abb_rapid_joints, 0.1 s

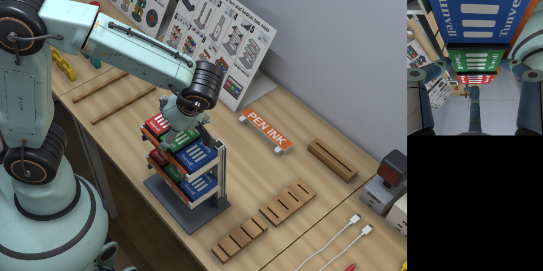R joints 44 1 115 23 80 157, 276 -146 1146, -1 44 -90, -87 44 22, 78, tips 0 -54 147, 45 31 147, -28 16 144. Torso joints 298. Base. Camera -137 -778 2062, 38 48 -79, 77 -63 -1
MoveAbsJ [43.6,0.8,114.9,22.6,79.8,157.3], vmax, fine, tool0;
g_MoveTo 77.9;
Set_thumb [0.0,-53.8,146.7];
Set_index [44.6,31.0,146.9];
Set_middle [-28.3,16.3,144.3];
Set_torso [297.6];
Set_base [0.0,0.0,0.0];

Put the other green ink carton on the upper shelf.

MoveAbsJ [43.5,0.5,114.8,22.6,80.1,157.5], vmax, fine, tool0;
g_MoveTo 110.2;
Set_thumb [0.0,-64.4,146.6];
Set_index [56.4,33.6,146.9];
Set_middle [-51.0,29.1,146.5];
Set_base [0.1,0.0,0.0];
